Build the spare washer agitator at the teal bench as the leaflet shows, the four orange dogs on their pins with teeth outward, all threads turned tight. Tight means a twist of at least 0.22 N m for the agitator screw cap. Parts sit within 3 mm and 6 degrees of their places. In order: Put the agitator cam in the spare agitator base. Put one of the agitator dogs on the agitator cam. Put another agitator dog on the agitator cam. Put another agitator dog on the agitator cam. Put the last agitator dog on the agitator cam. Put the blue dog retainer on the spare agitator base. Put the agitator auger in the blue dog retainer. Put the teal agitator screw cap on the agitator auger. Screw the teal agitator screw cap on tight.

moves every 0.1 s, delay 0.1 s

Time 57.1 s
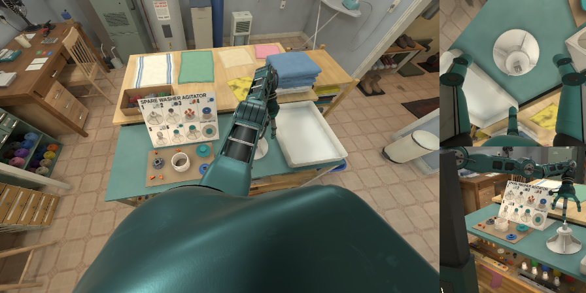C560 R553647368500600500449500586148t500416653i573542653m427542653e522582321

hold
R498499502501499500500
R494498506502497500500
R488496513503494500500t500506500i495497500m505497500
R482494520504492499500t500512500i490494500m510494500
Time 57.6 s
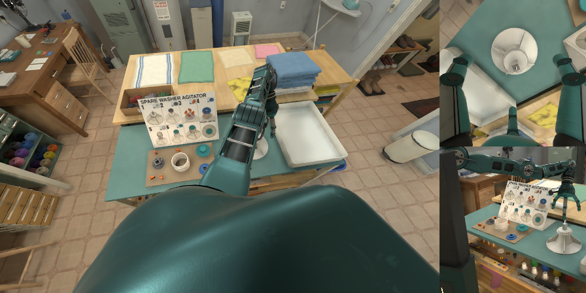C560 R552647370500600502446498584148t500416653i573542653m427542653e521584321

R473490527507488499500i490494500m510494500
R464488532509484499500t500509500i491495500m509495500
R457486535510481500500t500506500i491495500m509495500
R452484536510480500500t500505500i491495500m509495500
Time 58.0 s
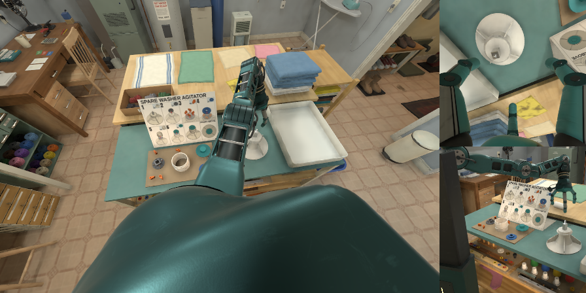C560 R537642384499599514429490569121t500430653i559534653m441534653e511586323

R448484533510480499500t500505500i491495500m509495500
R445484529510479499500t500507500i491495500m509495500
R443485524509479499500t500508500i491495500m510495500
R441486520509478499500t500508500i490494500m510494500
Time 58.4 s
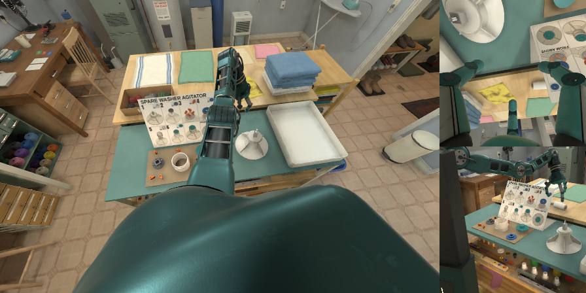C560 R518636395495597525413484547102t500437653i550529653m450529653e502588324

R439488516508478499500t500508500i490494500m510494500
R437490511507478499500t500508500i490494500m510494500
R437493506506478498500t500508500i490494500m510494500
R436496501505478498500t500508500i495497500m505497500
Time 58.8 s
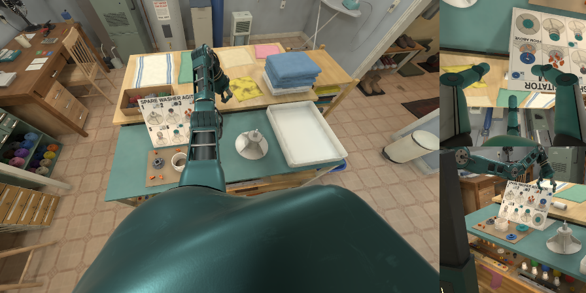C560 R492631401488594532403482516078t500447653i539522653m462522653e489592323

R436499497505478498500t500511500i495497500m505497500
R437502492504478498500t500512500
R438506487502478497500t500503499i493496498m507496498
R439509483501478496500t500511497i484490494m516491494
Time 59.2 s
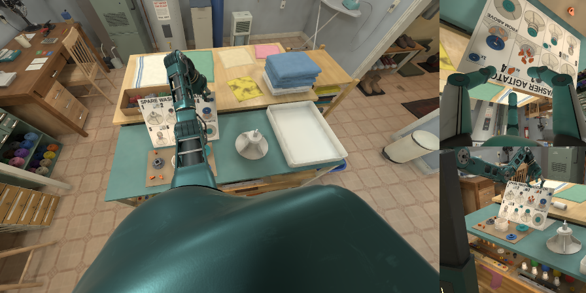C560 R465631399481593533402486483061t500459653i533519653m467519653e476598318

R442514478500478496500t500503499i498499499m501499499
R444518474500478496500t500503500i505503501m495503501
R447521471499478495500
R450524468498478494500t500499501
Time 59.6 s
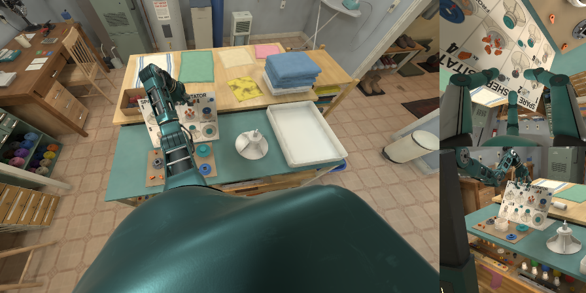C560 R441637389478594526412492453053t500463652i529517651m471517651e465604311

R454526465497479494500
R457529462497479493500
R461531460497479493500
R465533457496479492500
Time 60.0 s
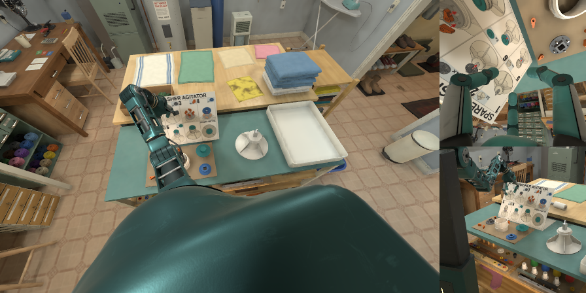C560 R422648374481597516430498429058t500463652i532519652m468519652e457611302

R469533456496479492500
R472533455496480492500
R477532457496481492500
R482529460496483492500
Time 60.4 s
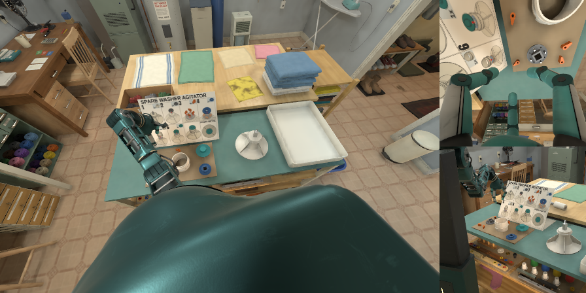C560 R410662356490599506454501411058t500463652i532519652m468519652e452618291

R487524467497486494500
R491520474498489495500
R494514481498492497500
R496509487498494498500
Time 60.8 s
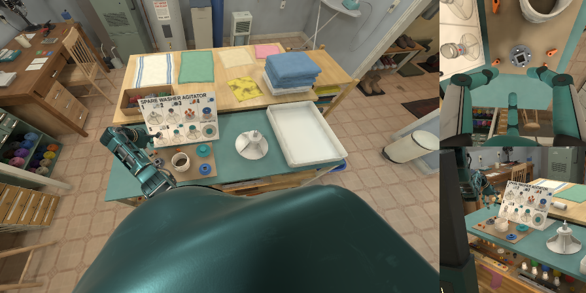C560 R405672343498600501471501404058t500463652i532519652m468519652e450622283

R498505493499497499500
R500502497500499499500
hold
R500500500
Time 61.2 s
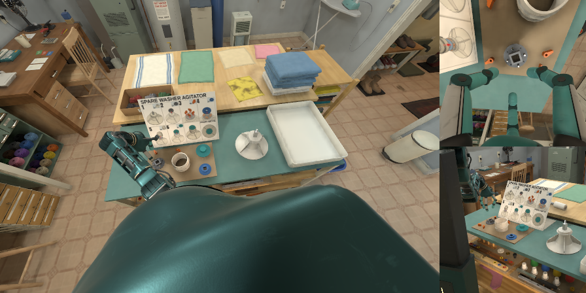C560 R404674340500600500475500403058t500463652i532519652m468519652e450624280

hold
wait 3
R500505500e500506500
R500514500e500514500
R500523500e500521500
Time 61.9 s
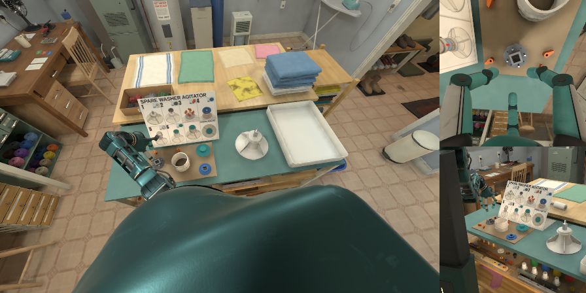C560 R404674340500600500475500403058t500463652i532519652m468519652e450623281

R500526500e500523500
R500525500e500523500
R500521500e500522500
R500514500e500519500
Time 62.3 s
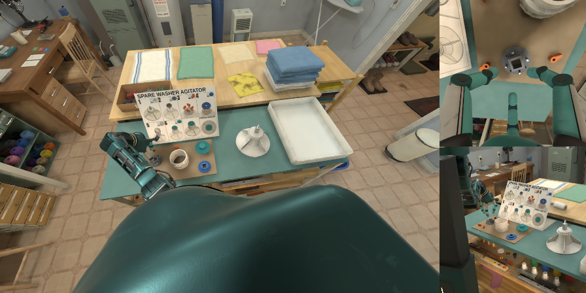C560 R404675340500600500475500403058t500463652i532519652m468519652e450624280

hold
hold
hold
hold
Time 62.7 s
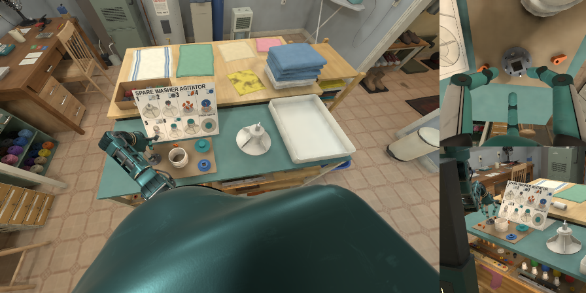C560 R404674340500600500475500403058t500463652i532519652m468519652e450624281

hold
R503499497500502500500
R507498494500505500500
R516497485500508500500
R523497478500510500500
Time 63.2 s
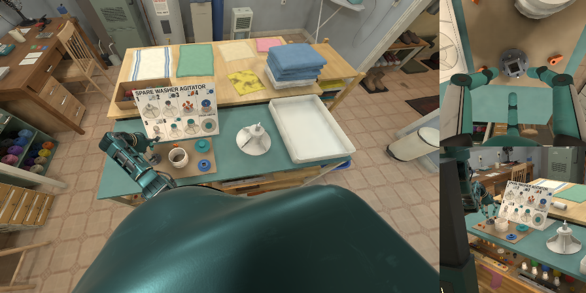C560 R406673338500600500471500404058t500463652i532519652m468519652e451625280

R525499476500511500500
R520499480499511500500
R510499492499511500500
R498499505499511499500
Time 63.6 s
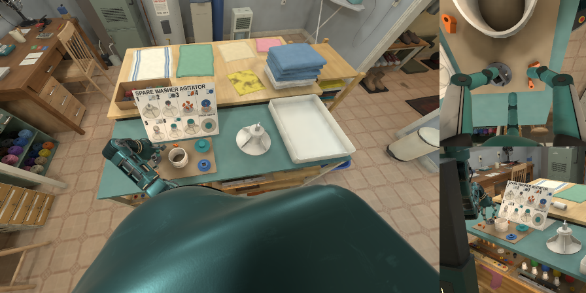C560 R415672329499600500456500410058t500463652i532519652m468519652e457631274

R487500518500511499500
R481500524500511499500
R483500522500511500500
R489500516500510500500
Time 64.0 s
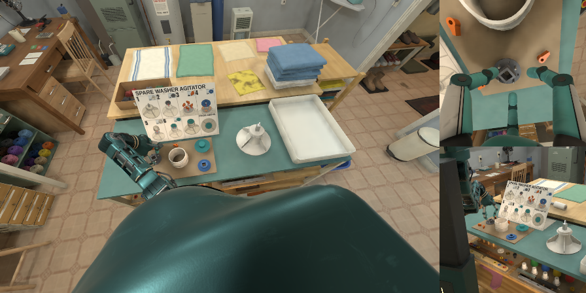C560 R410672336500600500442500418058t500463652i532519652m468519652e451625279

R495503508
R499505503500502500500
hold
R500501500
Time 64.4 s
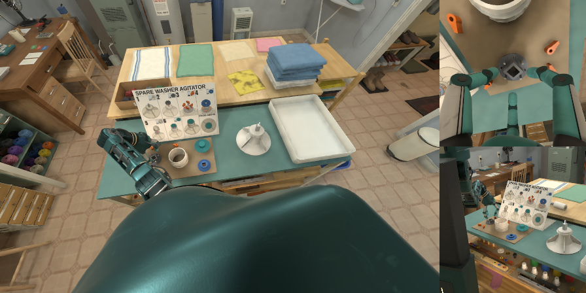C560 R408674339501600499437500423058t500463652i532519652m468519652e447619284

hold
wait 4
R500506499
R500511499
R500515499500500501500
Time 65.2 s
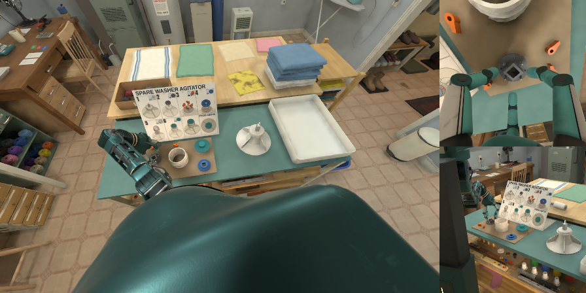C560 R408675339500600500437500423058t500463652i532519652m468519652e447619283

R500514500
R501513500
R501510500
R500506500
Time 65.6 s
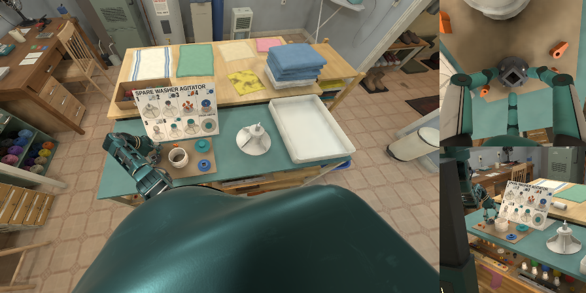C560 R408681339499600500437499423058t500463652i532519652m468519652e447620283

hold
hold
R500500500t500503500i498499500m502499500
Rt500508500i494496500m506496500
Rt500512500i490494500m510494500
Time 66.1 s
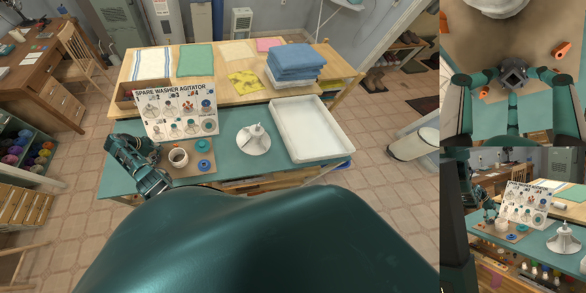C560 R408682339499600500437499423056t500464652i532518652m468518652e447620283

Rt500512500i490494500m510494500
Rt500512500i490494500m510494500
Rt500501500i498499500m504498500
Rt500505497i493496496m506497497
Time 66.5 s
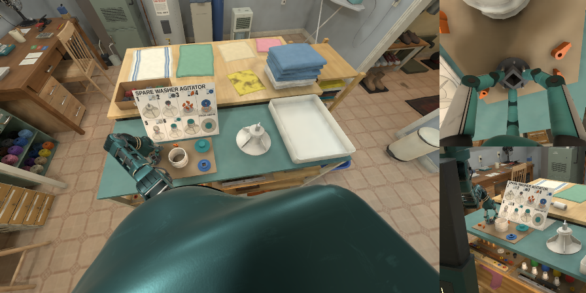C560 R408682339499600500437499423037t500475654i524514653m477513653e447620283

Rt500511494i486492492m512493493
Rt500515493i482490491m516491491
hold
Rt500513495m517490492
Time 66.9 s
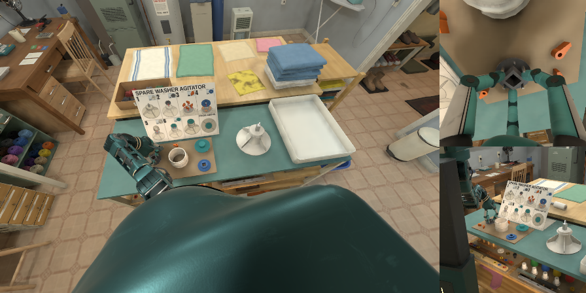C560 R408682339499600500437499423035t500476652i523513652m477513652e448620283

Ri484491493
Rt500510496i487492494m515492493
R500500500t500508497i489494496m512493495
R500495500
R501487500
R506475502501501500500
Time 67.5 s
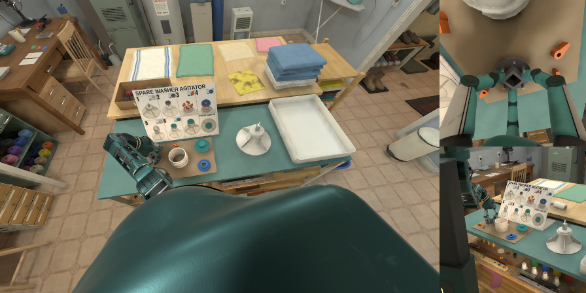C560 R408681339499600500437499423036t500475652i523513652m477513652e448620283

R515465503501502500500
R529458505501504501500
R543458507502505502500t500510496i487493494m511494495
R553462506504507503500t500511495i485492493m513493494
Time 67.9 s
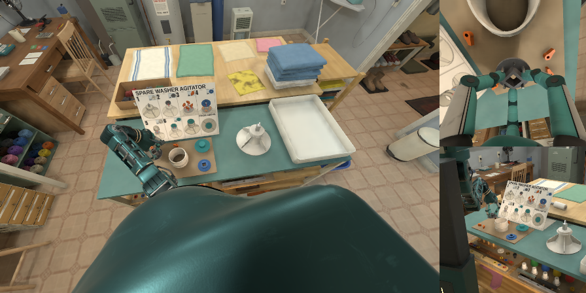C560 R417666341498600502434500425034t500476652i523513652m479512651e452623283

R559468503506508503500t500513495i484491492m515492493
R563473499508508504500t500512495
R564477495510509504500
R565479493511510504500
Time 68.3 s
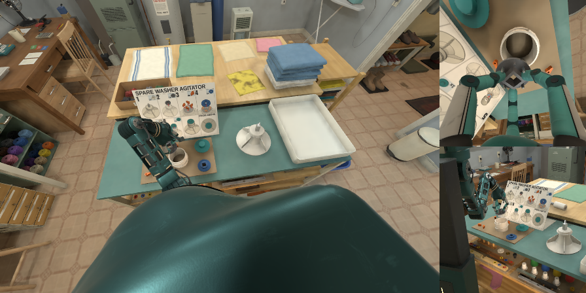C560 R444652341492599514425503434033t500476652i523513651m479512651e468633278

R565481492511511504500
R566483494510512502500
R565484499508512500500
R564484508504513499500
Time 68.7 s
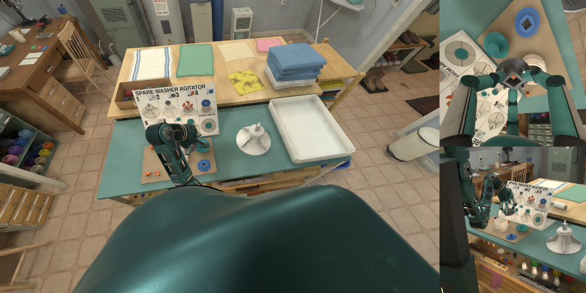C560 R467645340491595528416508446033t500476652i523513651m479512651e477638274

R563485517501513499500
R561488526497513498500
R559490532494512498500
R558491536491511499500
